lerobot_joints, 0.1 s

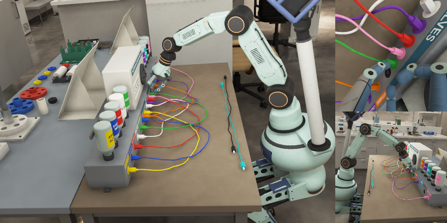R joints 32 11 95 25 39 -35, 543 -257 74, 44 -8 -89, 88 -15 45, 17, tips 0 -11 151, 17 10 108, -16 9 109. Torso joints 12. Base. Camera 560 1313 767, -4 -88 -47, -99 9 -9
{"j1.pos": 31.6, "j2.pos": 10.9, "j3.pos": 94.7, "j4.pos": 24.9, "j5.pos": 39.1, "j6.pos": -35.4, "grip.pos": 12, "thumb_x.pos": 0.0, "thumb_y.pos": -11.3, "thumb_z.pos": 151.4, "index_x.pos": 16.6, "index_y.pos": 9.7, "index_z.pos": 108.4, "middle_x.pos": -16.3, "middle_y.pos": 9.3, "middle_z.pos": 108.5, "t1.pos": 11.9, "forward.pos": 0.0, "left.pos": 0.0, "turn_left.pos": 0.0}

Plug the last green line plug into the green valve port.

{"j1.pos": 31.2, "j2.pos": 11.7, "j3.pos": 93.8, "j4.pos": 25.6, "j5.pos": 38.1, "j6.pos": -35.5, "grip.pos": 14, "thumb_x.pos": 0.0, "thumb_y.pos": 16.7, "thumb_z.pos": 135.5, "index_x.pos": 16.5, "index_y.pos": 9.3, "index_z.pos": 108.9, "middle_x.pos": -16.4, "middle_y.pos": 9.4, "middle_z.pos": 108.4, "t1.pos": 11.9, "forward.pos": 0.0, "left.pos": 0.0, "turn_left.pos": 0.0}
